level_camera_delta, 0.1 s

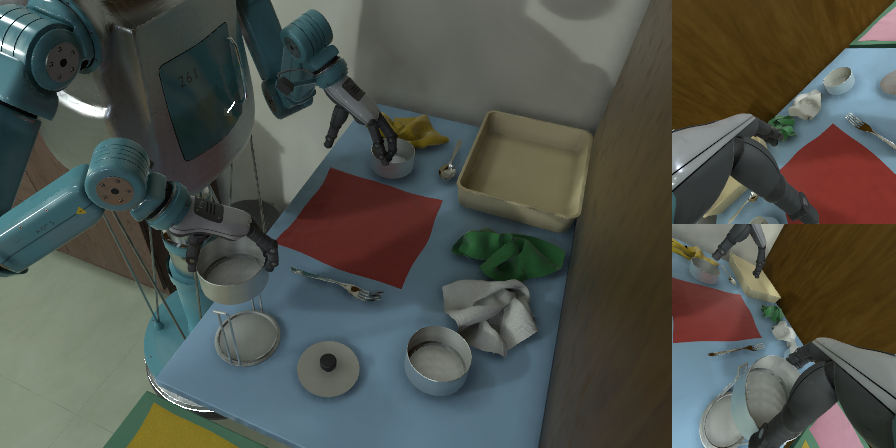R -154 580 516, 2 100 2, 99 -3 10, 96, tips 15 -13 122, 21 101 125, 4 99 126. L 39 578 794, 0 100 0, -91 0 41, 96, tips 15 12 123, 21 -106 124, 4 -106 125. Base. Camera 1582, 0 70 72, 100 0 0

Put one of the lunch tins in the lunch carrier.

R500506500500500500488t498511502i499489502m501488500 B500500500
